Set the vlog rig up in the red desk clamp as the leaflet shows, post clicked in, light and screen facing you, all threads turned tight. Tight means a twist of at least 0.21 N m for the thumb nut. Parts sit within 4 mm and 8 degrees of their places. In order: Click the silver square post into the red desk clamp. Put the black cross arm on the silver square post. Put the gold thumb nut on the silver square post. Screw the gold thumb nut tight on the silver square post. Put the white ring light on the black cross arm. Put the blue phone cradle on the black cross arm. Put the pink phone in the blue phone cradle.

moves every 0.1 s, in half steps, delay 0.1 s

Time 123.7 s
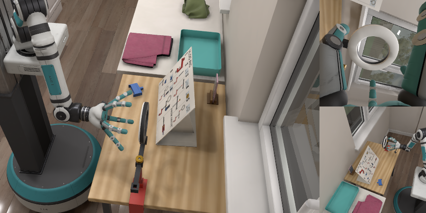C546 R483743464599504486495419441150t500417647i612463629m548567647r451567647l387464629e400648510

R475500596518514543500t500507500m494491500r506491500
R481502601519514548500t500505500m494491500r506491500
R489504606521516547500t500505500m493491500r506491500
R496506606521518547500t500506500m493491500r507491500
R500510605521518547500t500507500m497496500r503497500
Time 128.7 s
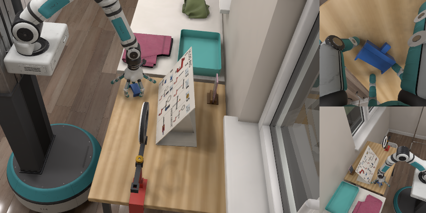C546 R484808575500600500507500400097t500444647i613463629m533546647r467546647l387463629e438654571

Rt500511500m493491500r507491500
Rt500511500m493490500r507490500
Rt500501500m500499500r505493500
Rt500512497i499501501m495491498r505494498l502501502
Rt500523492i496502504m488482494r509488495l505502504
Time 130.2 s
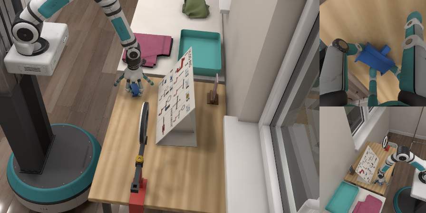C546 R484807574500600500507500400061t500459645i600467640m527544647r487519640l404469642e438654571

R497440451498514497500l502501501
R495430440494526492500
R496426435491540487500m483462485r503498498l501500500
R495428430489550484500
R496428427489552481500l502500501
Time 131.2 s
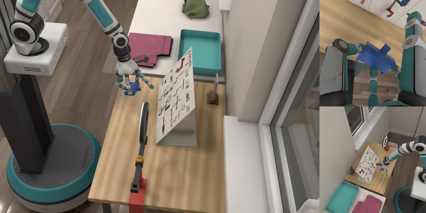C546 R483769537522596481435500424061t500459645i600467640m529543647r489520640l410471645e407630559

R496434417503550473500
R495434416505548472500r502500500l501500500
R494436414507548471500
R494440414508548470500
R494440414510546469500
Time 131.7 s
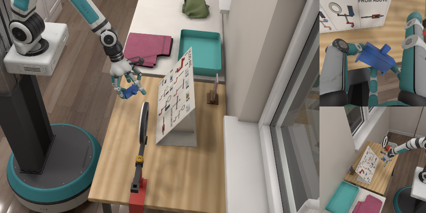C546 R482754517534590474412521457062t500459645i600467640m529543647r489520641l411471645e395625557

R494442414513544469500
R493444417514544468500
R495452423515540470500
R496462435513532474500
R494470446511524478500
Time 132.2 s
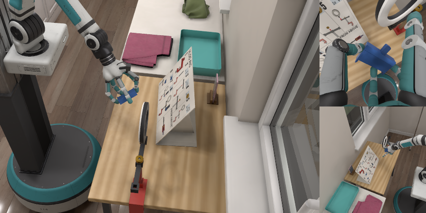C546 R481740496548582469413549497062t500459645i600467640m529543647r489520641l411471645e385623555

R493476456509520481500
R494480460509518484500t500528489r501501499
R496482463509516484500
R496484463510516483500
R496484463511516485500
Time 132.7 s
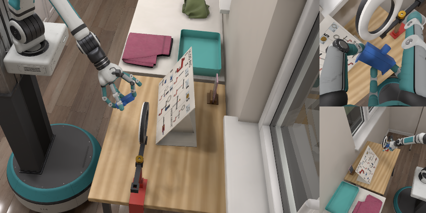C546 R481735484555577467423562517062t500459645i600467640m530543647r488521641l411471645e383623554

R497484458513516484500
R496484452517518479500
R496482442520524473500
R496480432524528468500
R496484425528528466500
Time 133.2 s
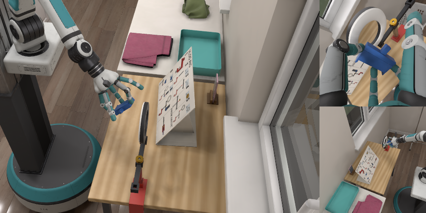C546 R480730469565569468445572543062t500459646i600467640m530544647r489521640l411471645e385624548

R497488419529526465500r501501500
R497494419531526464500
R496502422532524463500
R496510422535522463500
R498516421536520465500
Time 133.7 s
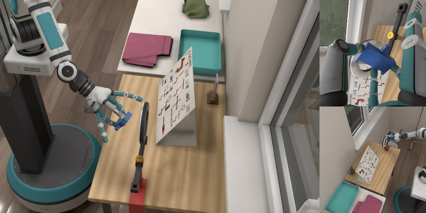C546 R480729450577556470478568570063t500459646i600467640m530544647r489522641l411471645e388628536

R499522422538518464500m484462485r500501500
R500528424538516464500
R500532427539512465500
R502532433539510465500t500529488m481463485r501492497
R506532435539508465500
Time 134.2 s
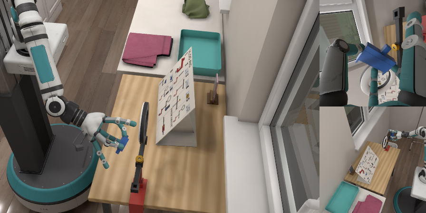C546 R480736429589539475508540591063t500460645i600467640m530544647r489523641l411471645e393640515

R507534437540506467500t501527489m483461485r495497501
R508538438542502466500t501527489r496502502
R511540443544500465500
R514538451541498469500m481463485r505496498
R517532461537496472500
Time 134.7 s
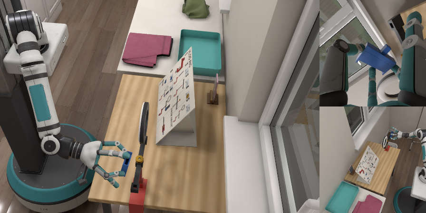C546 R483746413597517484517497599063t500460646i600467640m530544647r484520641l411471645e396663494

R519528467530496477500
R521526471523496481500t501527489m483460484r495502502
R520520476515496487500
R516514481
R512506489t501528488m480463484r506496496
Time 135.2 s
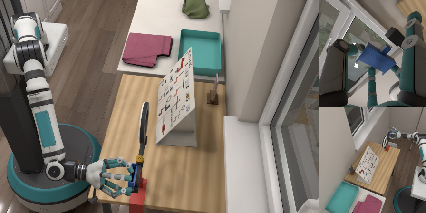C546 R489753404600503491509473596062t500460646i600467640m530544647r483518642l411471645e399686485

R505500497500502500500
hold
Rt501527489m484460484r495503502
hold
hold
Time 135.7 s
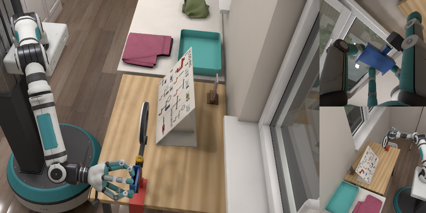C546 R490754403599503490510473596061t500460646i600467640m529544647r485517640l411471645e400689484

Rm481464485r506497497
R498496504
R497496507
Rt501527489m484459483r495503503
hold
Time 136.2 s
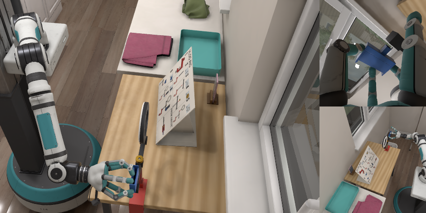C546 R490754403599503490510473596060t500460646i600467640m528545647r487516639l411471645e400688484

Rt501527489m485460484
R498498501502500499500m482464486r506496497
R498498501505500497500
R501498502507500495500t501528489m480464485r507495496
R501500502t501528489m483459483r495503502
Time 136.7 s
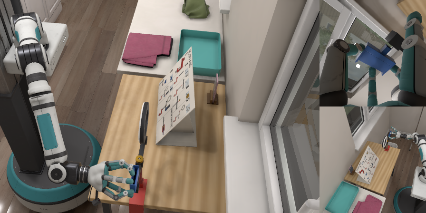C546 R490754403600502490510471595060t500460646i600467640m528544647r487516640l411471645e400689484

R500504503
R498508504t501527489m485460484r495504502
R497508502m482464485r506496497
R498508501
R498508501t501528488m480463484
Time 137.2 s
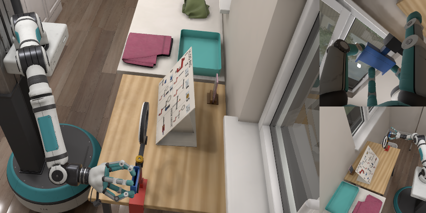C546 R491756403600501490510470595061t500460646i600467640m529544647r485517640l411471645e400691484

R500508503t501528488m484459483r494503502
R500506503
R498508501t501528488m485460484r495504502
R498508501t501527489m483464486r507496497
R497508502
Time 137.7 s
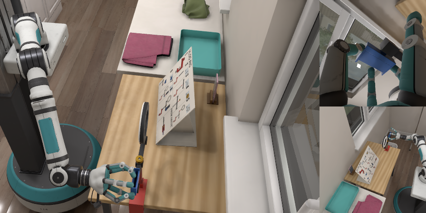C546 R491759403600501491509470595064t500460646i600467640m529544647r481519642l411471645e400693483

R497508502t501529488m482463485
R498508501t501528488m484459483r494503502
R500506503
Rt501527488m487461485r495504502
R500504503t500526489m483464486r507496497
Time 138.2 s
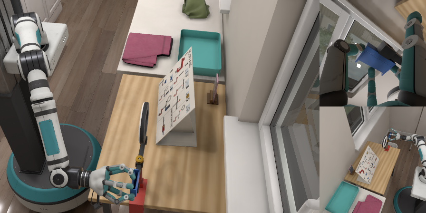C546 R491760403600501490510470595063t500460646i600467640m528545647r481519641l411471645e400695483

hold
Rt500528488m482462484
R500498503500500500500t501527488m485457482r494504502
Rt501527488m486458483
Rm488460485r495504502
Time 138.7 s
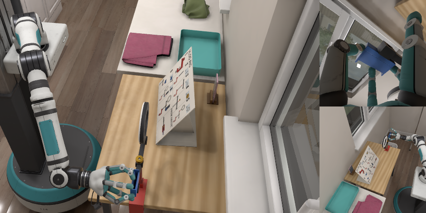C546 R491760403600501490510470595063t500460646i600467640m528545647r482519641l411471645e400695483

Rt500527489m485464487r507495497
R498498501m484464486r509494496
Rt500528488m482462484
Rt501527489m485458484r494504503
R500498503
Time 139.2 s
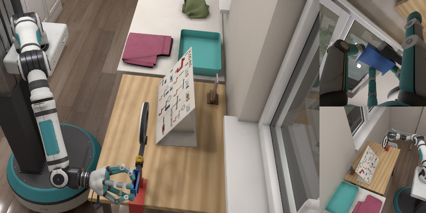C546 R491760403600501490510470595060t500460646i600467640m528545647r486517640l411471645e400695483

Rt501526489m485462486r495504502
R500500503t500513496m491482496r501500500
R498502504t500501500m499500500r505497498
R498502504t500499500m501500500r504497498
Rm502500500r502499498
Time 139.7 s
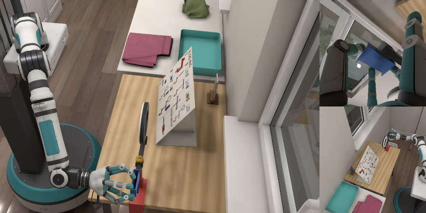C546 R491761403600501490510470595064t500459646i600467640m527547647r484519641l411471645e400695483

R500500503t500499499r500500499
Rt500499500m502500500r500501500
Rt500494500i502499499m504503500r497506501l497499499
R498496501t500489500i507498495m508505500r489518504l488496493
R498494501t500487500i506498495m509507500r482529505l484495491
Rt500491500m506504500r486521504l485495490
